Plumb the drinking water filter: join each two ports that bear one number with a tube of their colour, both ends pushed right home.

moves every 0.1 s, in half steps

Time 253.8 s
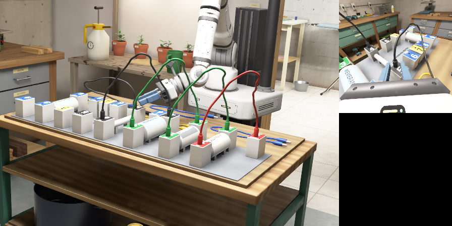C516 R480610680411541481478498598028e545506736

R541480522518506491500
R530486529525508485500
R519494534528510480500
R514498538529510478500
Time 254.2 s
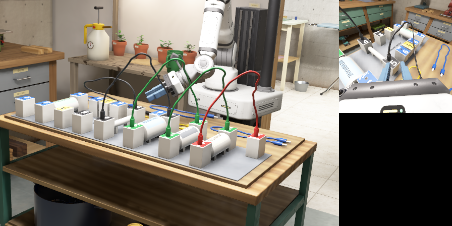C516 R486607686415553495483482597028e550501741

R509500541528510474500
R503502543525508471500
R500502541520508468500
R500504541518506464500
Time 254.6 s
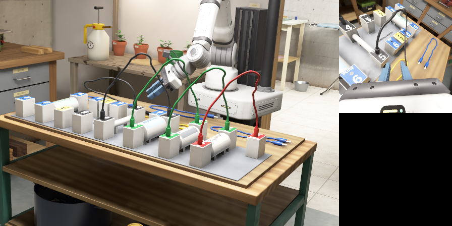C516 R486608695429570510483469594028e548497747

R500506539515504463500
R500508539511502462500
R499508537506502461500
R499508537504500462500
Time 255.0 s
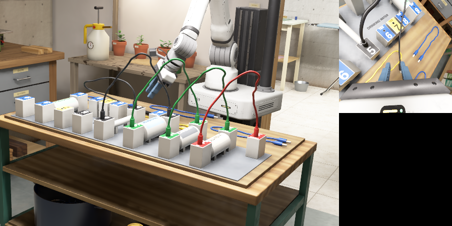C516 R486609703451586517476468592028e544494753

R499512535500500461500
R500514533496498462500
R500516531492496461500
R500520531490496461500
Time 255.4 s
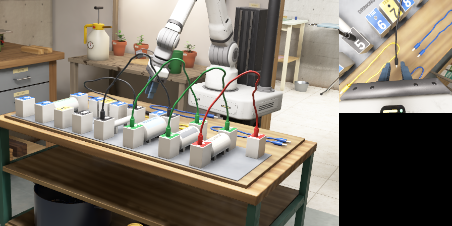C516 R486613710477596513467480592028e539493759

R498526525486496464500
R501530518484494469500
R501534512483494475500
R500532508487496483500
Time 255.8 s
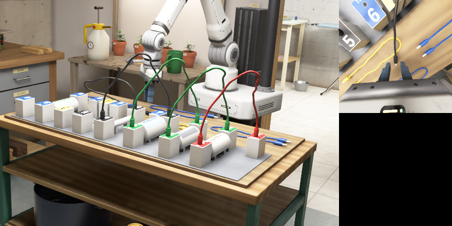C516 R486619714498600502461497592028e532494762

R501524502
R502514499499500496500
hold
R500500500500500500500
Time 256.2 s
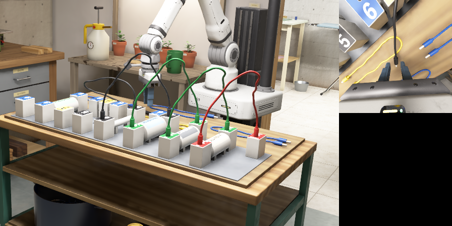C516 R486622714501600501461500592028e529495761

hold
hold
R501508502501500496500
R501520502502502491500
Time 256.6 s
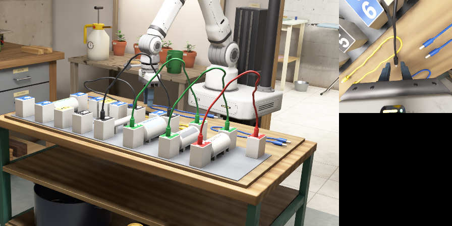C516 R486623714502600501461500592028e529496760

R499536502505504486500
R501546502506506484500
R501538502
R500522500
